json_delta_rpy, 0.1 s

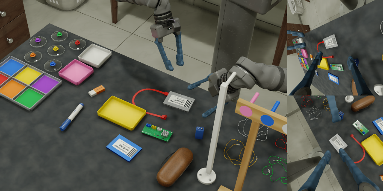R 411 1 135, 10 43 -90, 97 -23 0, 30. L 476 167 114, 2 -56 -83, 23 81 -54, 90. Camera 1415 740 1229, -53 -47 -71, -66 75 0

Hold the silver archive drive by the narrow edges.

{"left": {"position": {"x": -2.3, "y": -6.6, "z": -4.1}, "rotation": {"roll": 1.4, "pitch": -2.1, "yaw": -3.5}}}
